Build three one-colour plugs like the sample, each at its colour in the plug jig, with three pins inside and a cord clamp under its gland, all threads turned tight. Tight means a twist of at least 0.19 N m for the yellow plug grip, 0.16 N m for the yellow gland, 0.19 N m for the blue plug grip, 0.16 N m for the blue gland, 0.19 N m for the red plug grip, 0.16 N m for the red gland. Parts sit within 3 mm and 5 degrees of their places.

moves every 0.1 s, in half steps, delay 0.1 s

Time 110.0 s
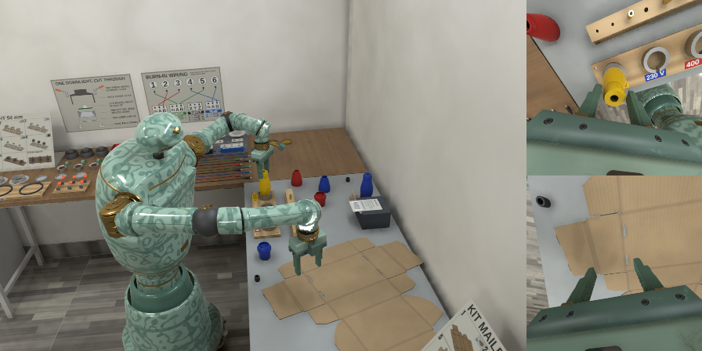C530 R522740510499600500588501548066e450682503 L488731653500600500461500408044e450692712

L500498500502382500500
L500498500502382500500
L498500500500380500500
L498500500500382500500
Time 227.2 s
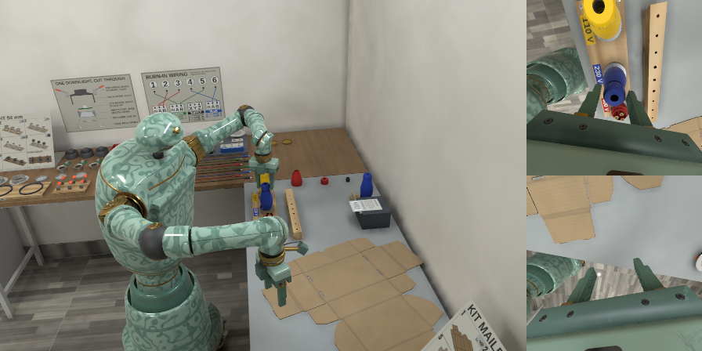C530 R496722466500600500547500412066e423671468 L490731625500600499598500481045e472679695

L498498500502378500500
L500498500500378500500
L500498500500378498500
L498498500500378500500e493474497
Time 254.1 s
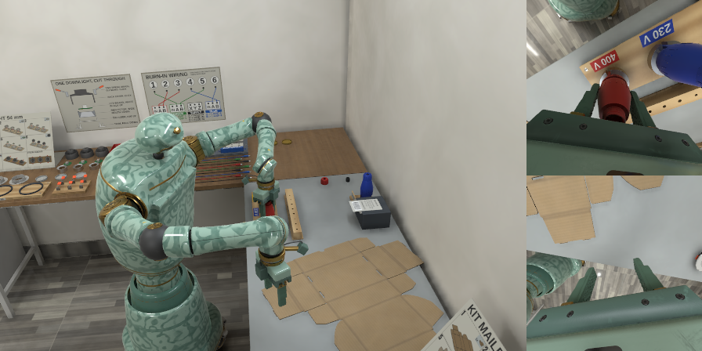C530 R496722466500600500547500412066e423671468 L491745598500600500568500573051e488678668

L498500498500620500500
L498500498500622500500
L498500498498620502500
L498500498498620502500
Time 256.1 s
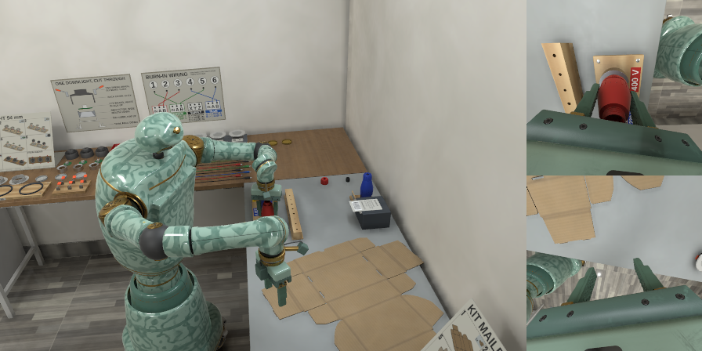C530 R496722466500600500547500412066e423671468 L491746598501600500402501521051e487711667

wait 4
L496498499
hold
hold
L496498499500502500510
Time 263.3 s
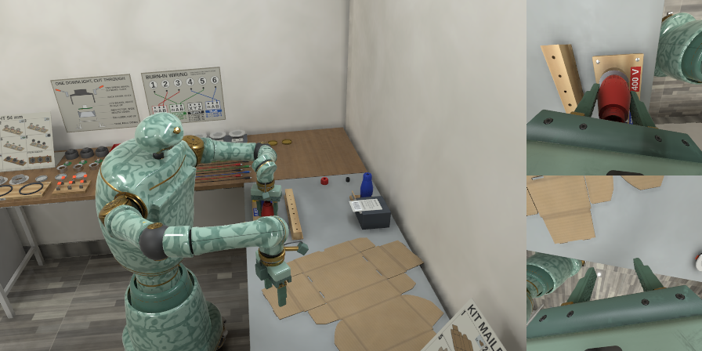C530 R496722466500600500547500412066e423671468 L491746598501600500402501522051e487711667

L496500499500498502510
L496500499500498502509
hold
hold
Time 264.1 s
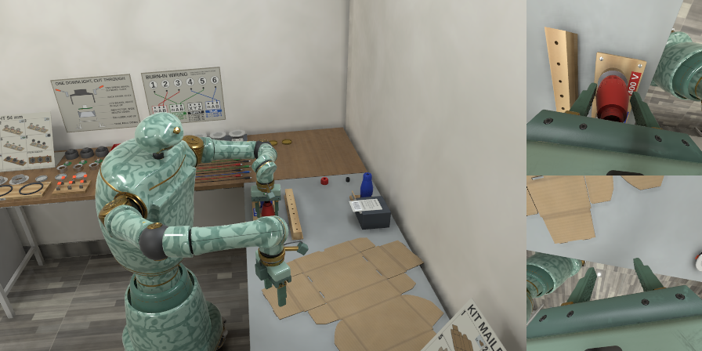C530 R496722465500600500547500412066e423671468 L491746597500600501401500489060e488709667

L500498502500378500500e503470508
L498498500500378500500
L498498500500378500500
L500498500500380500500
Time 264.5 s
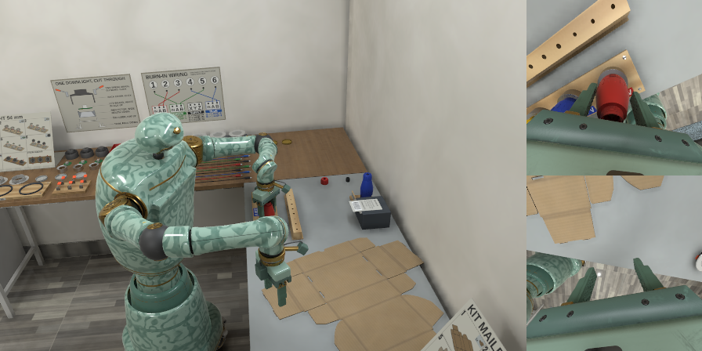C530 R496722466500600500547500412066e423671468 L491746597500600500446500416060e488702669

L498498502500380500500
L498498502502380500500
L500498500502380500500
L500498498500380500500
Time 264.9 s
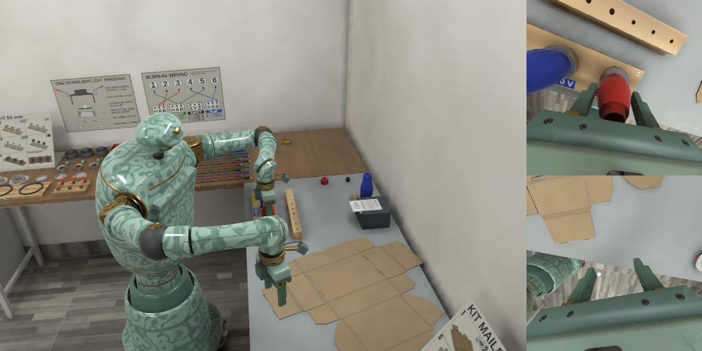C530 R496722466500600500547500412066e423671468 L491746598500600500532500405060e489694670

L498500500500380500500
L498500502500380500500
L500498500500380500500
L500498500500378500500
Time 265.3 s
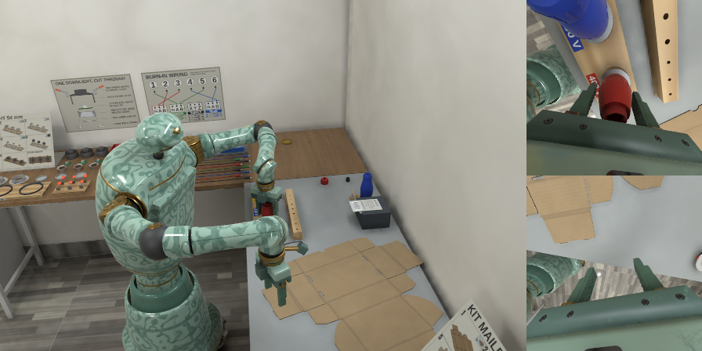C530 R496722466500600500547500412066e423671468 L491746598500600500593500463060e489688670

L498498500502378500500
L498498500502380500500
L498498500500380500500
L500498502500380500500e496476501
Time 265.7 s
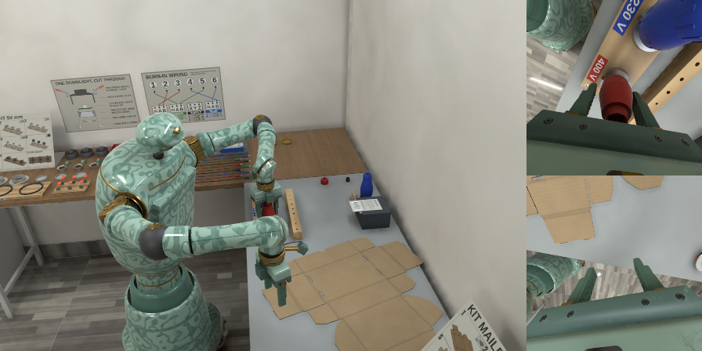C530 R496722465500600500547500412066e423671468 L491746597500600500587500549060e488681669

L500498502500378500500
L498498500500380500500
L498500500500406500500
L498500500500454500500
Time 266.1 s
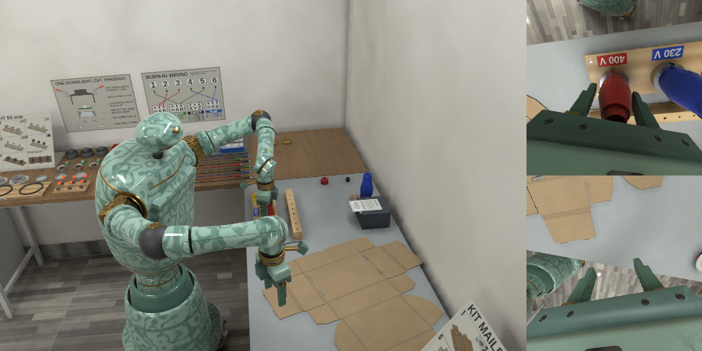C530 R496722466500600500547500412066e423671468 L491746597500600500519500598060e488675668

hold
hold
L500498500500500500500
hold
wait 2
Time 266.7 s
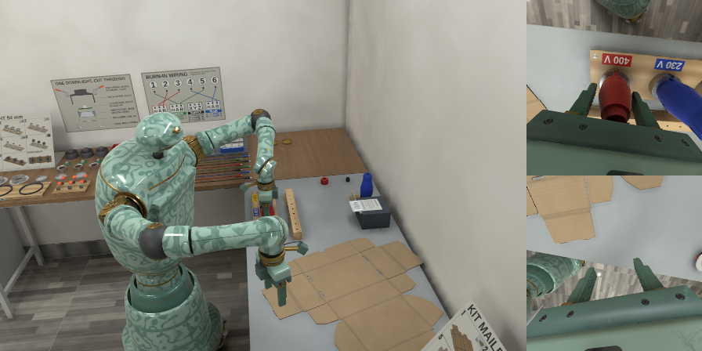C530 R496722466500600500547500412066e423671468 L491746597500600500507500600060e487674667

L498498500500500500460
L498500500500500500460
L498500500500500500460
L498500500500500500490
L498500500500508500490
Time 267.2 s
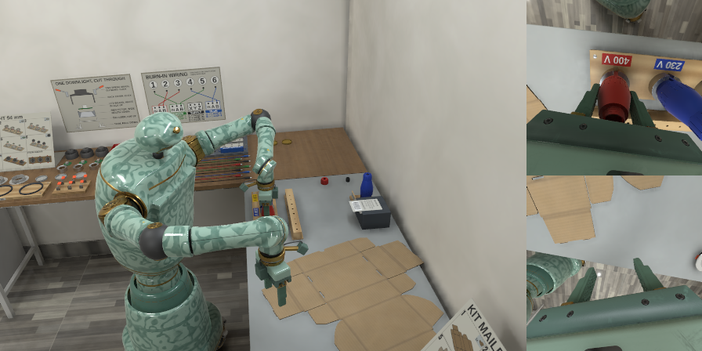C530 R496722466500600500547500412066e423671468 L491746598500600500507500600050e487674667

L498500500500548500490
L498500500498590500500
L498500500498610500500
L498500500500616500500
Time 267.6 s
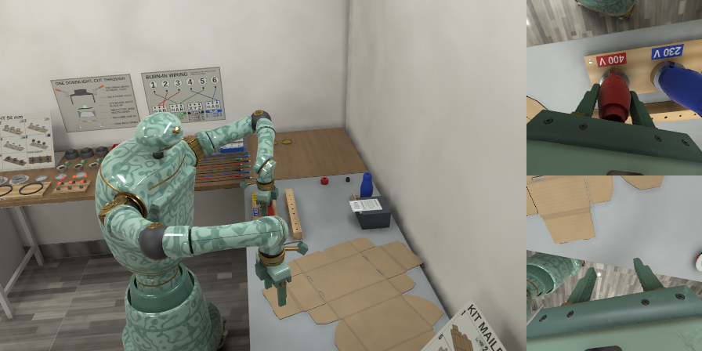C530 R496722466500600500547500412066e423671468 L491746598500600500539500592050e488676668

L498500498500618500500
L498500498500618502500
L498500498498618502500
L497500496498616502500
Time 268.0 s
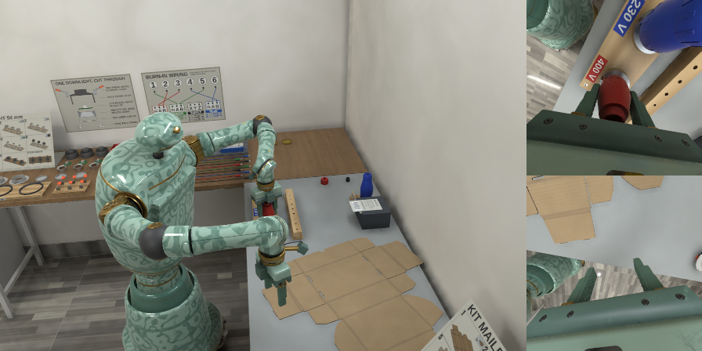C530 R496722466500600500547500412066e423671468 L491746598500600501595499532050e488682669

L497500496498616500500
L495500497498616500500
L495500497496618503500
L495500497496616503500
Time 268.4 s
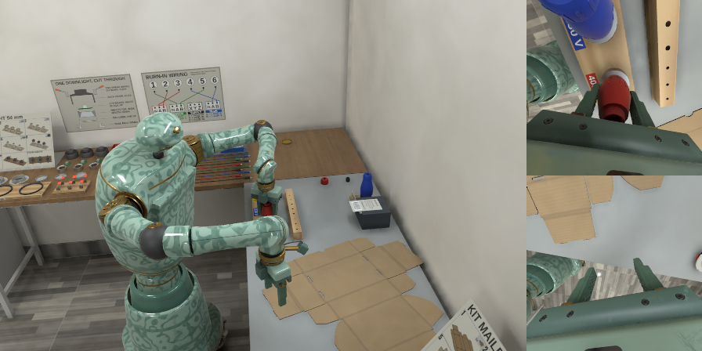C530 R496722466500600500547500412066e423671468 L491746598501600501587500450050e489688669

L495500497496618503500
L493500497498618502500
L493500497498618502500
L493500497499616504500
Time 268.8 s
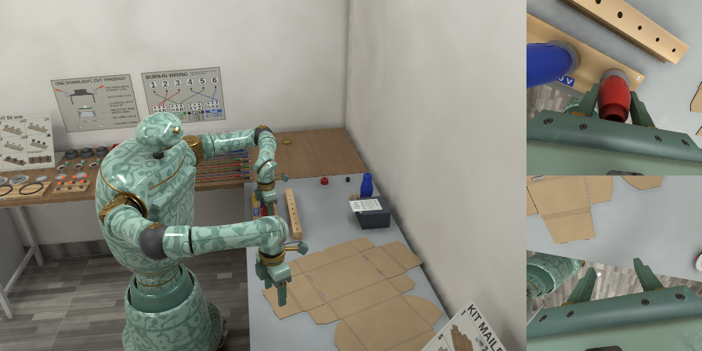C530 R496722466500600500547500412066e423671468 L492746598501600501520501402050e489694669

L493498497499618504500e499540494
L493498497499616504500
L493500497497616505500
L494500499499614504500
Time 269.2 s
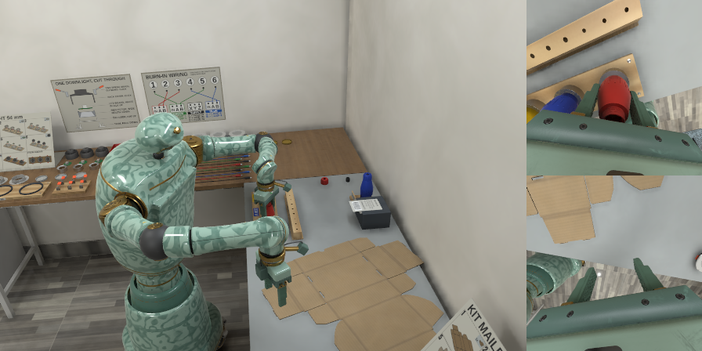C530 R496722466500600500547500412066e423671468 L492746598501600501440502420050e489701668

L494500499498602502500
L494500499498588502500
L494500499500574502500
L494500501500568502490
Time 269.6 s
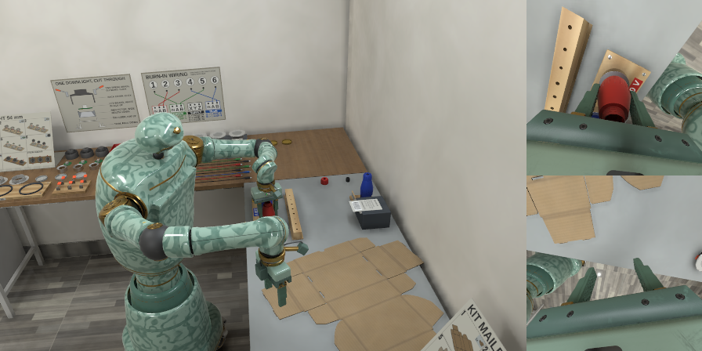C530 R496722465500600500547500412066e423671468 L492747598501600500403501477051e488707668

L494500499500560502490
L494500499500550500490
L494500499500532500490
hold
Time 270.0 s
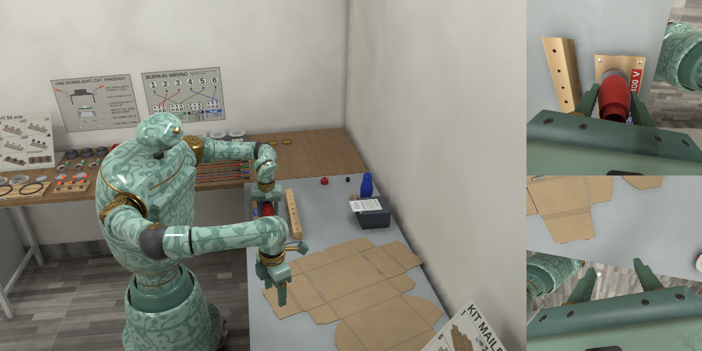C530 R496722466500600500547500412066e423671468 L492747598501600500401501515051e487710667

hold
hold
L496500499500502502490
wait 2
L496498499500522502500
L496498499500538502500
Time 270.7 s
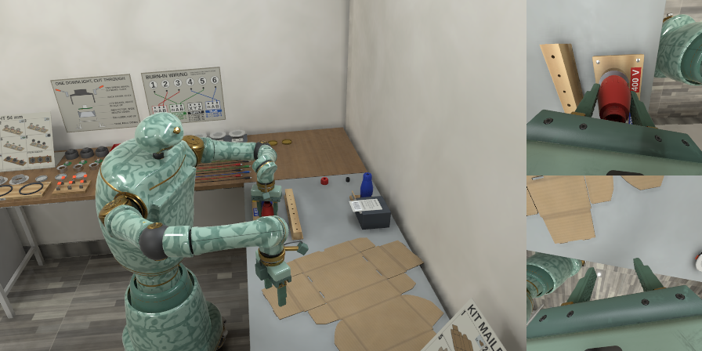C530 R496722466500600500547500412066e423671468 L491747598501600500402501521050e487711667

L496498499500534502500
L496500499500522500500
hold
hold
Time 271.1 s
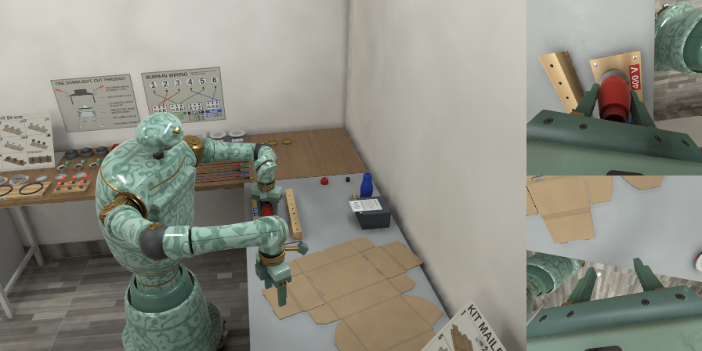C530 R496722466500600500547500412066e423671468 L491747598500600500406500534051e487712667

L496500499500508502510
L496500499500508502509
hold
hold
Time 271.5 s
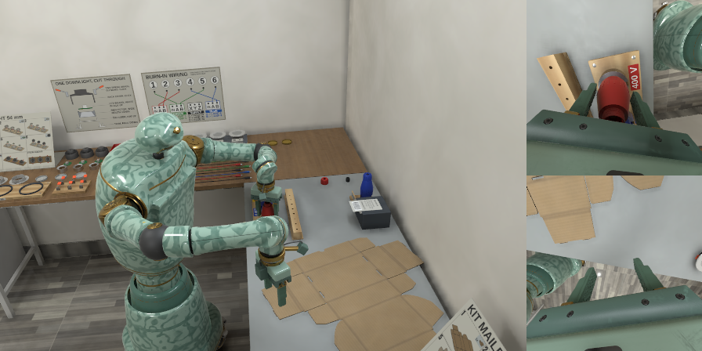C530 R495722465500600500547500412066e423671468 L491747597500600501407500536060e487712666

L498494502
L498474502
L500450500
L500426500
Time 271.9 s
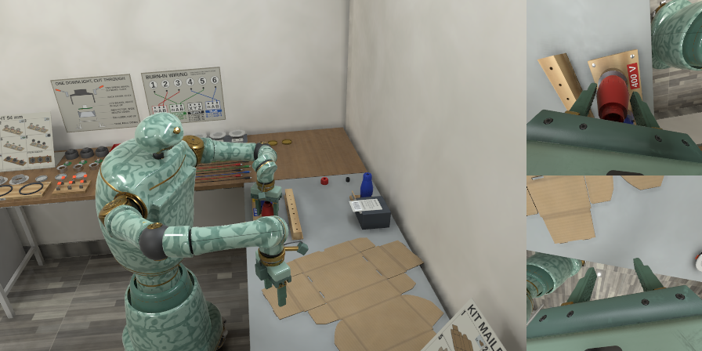C530 R496722466500600500547500412066e423671468 L491745598500600500407500538060e488710666

L500412500
L500420500
L498442500e505458495
L498468500
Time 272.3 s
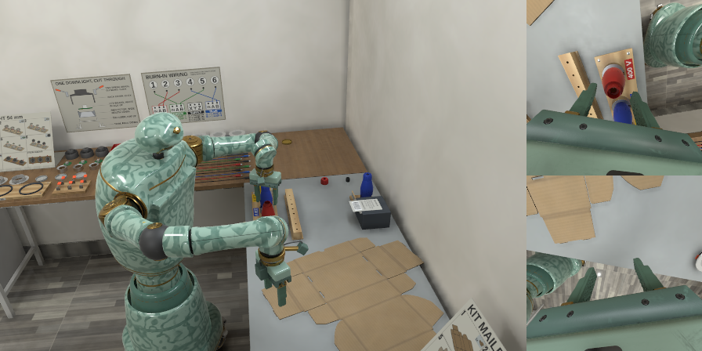C530 R495722465500600500547500412066e423671468 L491729598500600500408500538060e490696666

hold
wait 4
L500500502
hold
hold
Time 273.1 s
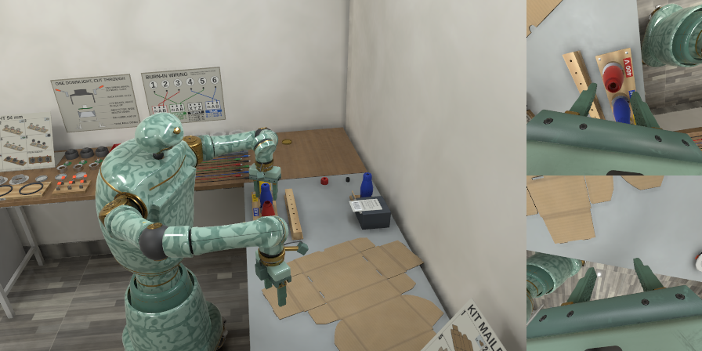C530 R496722466500600500547500412066e423671468 L491725598500600500408500538060e490694665

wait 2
B502501502
B505503503
B509505505
B511506507
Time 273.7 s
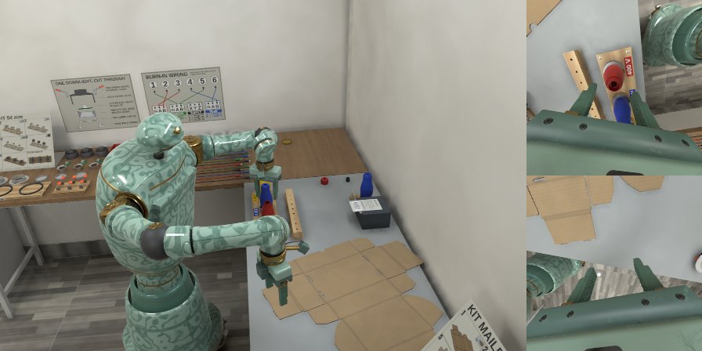C530 R497722466501600500548500412066e424671468 L492725598500600500407500538060e491694666

B513507508
B515508509
B518510511
B519510512
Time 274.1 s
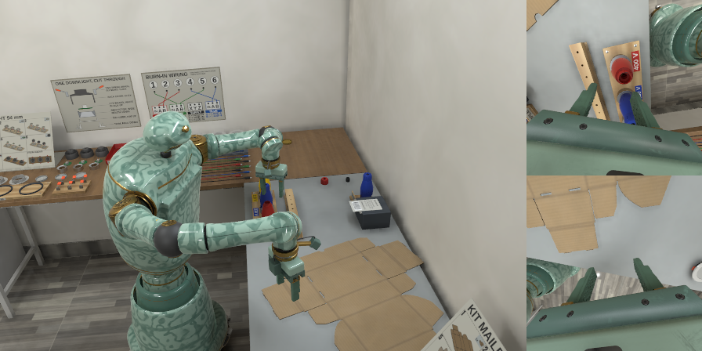C530 R506722470501600500549500413066e433671470 L498725602500600500406500535060e495694670

B520511512
B520511513
B521512513
B521511513
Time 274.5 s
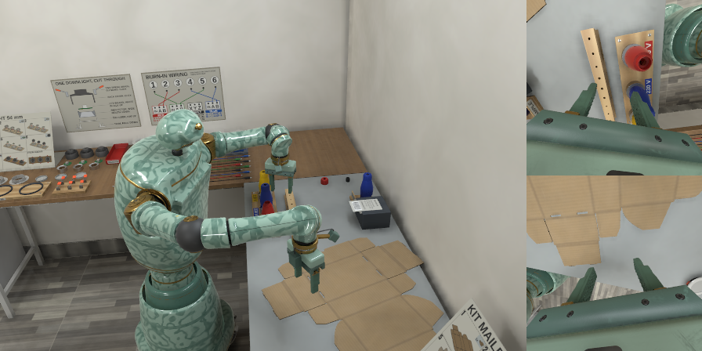C530 R520722477500600500553500415066e447671474 L507725608500600500405500532060e502694676

L500500500 B520511512
B519511512
B518510511
B516509510
